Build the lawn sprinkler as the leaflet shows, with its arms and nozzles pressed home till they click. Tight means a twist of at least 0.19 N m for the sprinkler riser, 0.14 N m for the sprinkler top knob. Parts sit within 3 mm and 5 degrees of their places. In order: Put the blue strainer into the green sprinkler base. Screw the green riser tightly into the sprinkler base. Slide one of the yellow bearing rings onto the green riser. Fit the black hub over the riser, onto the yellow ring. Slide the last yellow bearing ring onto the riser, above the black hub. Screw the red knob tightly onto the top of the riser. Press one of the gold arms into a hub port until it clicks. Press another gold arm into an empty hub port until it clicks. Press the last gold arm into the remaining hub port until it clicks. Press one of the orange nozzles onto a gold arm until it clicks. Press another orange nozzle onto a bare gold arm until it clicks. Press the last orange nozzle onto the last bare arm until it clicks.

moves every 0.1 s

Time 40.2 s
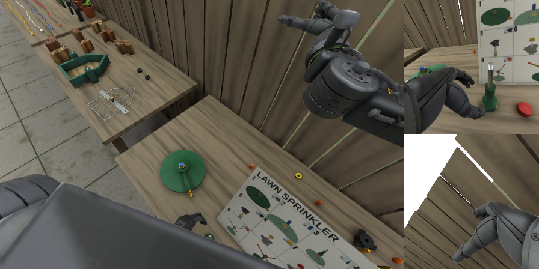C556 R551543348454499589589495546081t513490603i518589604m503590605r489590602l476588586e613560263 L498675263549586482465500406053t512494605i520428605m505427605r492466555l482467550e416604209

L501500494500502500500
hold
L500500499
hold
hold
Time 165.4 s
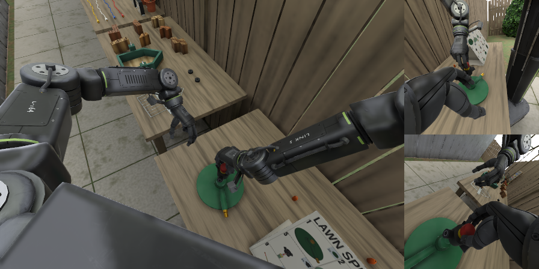C556 R519646310499600501450499587022t514519604i520553605m506554606r491535547l482535543e583545286 L482637332480586453408500540053t513494605i520428605m505428605r492466555l482467550e423568319

R503499497500564500500e517572488
R503499497499565499500
R502500496499564500500t500509498i499495499m499492497e464523512
R502499496500548500500t499504500i499497500m500497499e453490520
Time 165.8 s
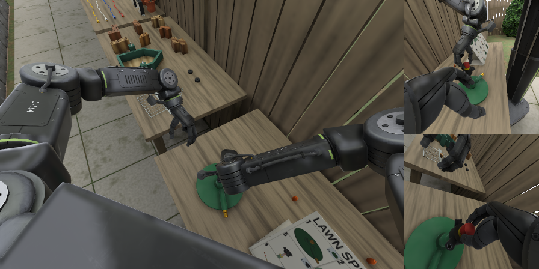C556 R519646310500600499524501597022t515520604i521554605m506555606r491535547l482535543e582565284 L482637332480586453408500540053t513494605i520428605m505428605r492466555l482467550e422568318

R501499497501528499500t499499500i500499500m500499500e466482516
R501499497501509500500t499498500i500500499m500501500
R502500497501498500500t499497499i500501499
R501500498500479501500t499497500i499501499m500501499
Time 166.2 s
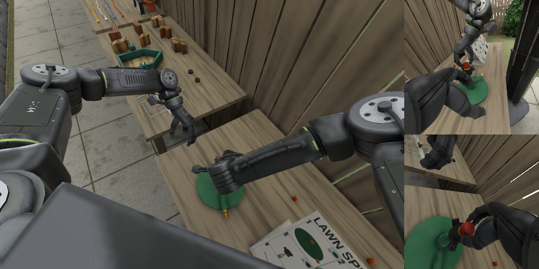C556 R520646309501600500535500594027t514518604i521558605m506557606r491535547l482535543e575561288 L482637332479586453408500540053t513494605i520428605m505428605r492466555l482467550e423568319

R500500499500459501500t500495500i499503500m500504499e528491491
R499499499500443501500t499497501i499506500m500508499r500499504l500498502e546499481
R499499499501436501500t499499501i499506500m500506500r500499503l500498504
R500499500501434501500t499501500r500498504l500499503e529475488
